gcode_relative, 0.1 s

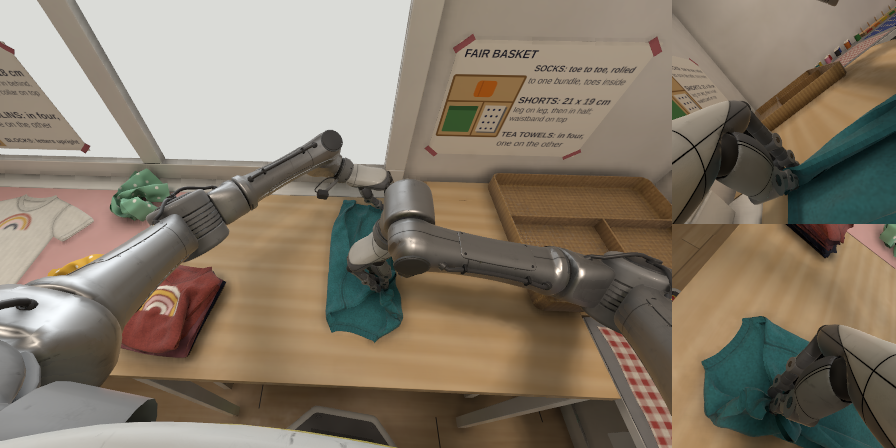R 437 -35 909, -3 -39 -92, 6 92 -39, 0, tips 17 40 135, 25 52 135, 7 52 136, -11 51 132. L 688 -45 882, 1 -45 -89, -2 89 -45, 0, tips 17 -40 135, 26 -54 136, 8 -55 137, -11 -51 132. Base. Head 9 52. Camera 131 11 1494, 61 9 -79, 15 -99 0

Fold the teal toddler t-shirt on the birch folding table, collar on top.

T1 G91 G1 X0.3 Y3.3 Z-4.0 A-0.6 B0.2 C0.0 S0.1
T2 G91 G1 X0.2 Y2.1 Z-2.0 A-0.7 B0.1 C0.2 S0.0
T2 M100 (thumb) -0.7 -1.0 0.5
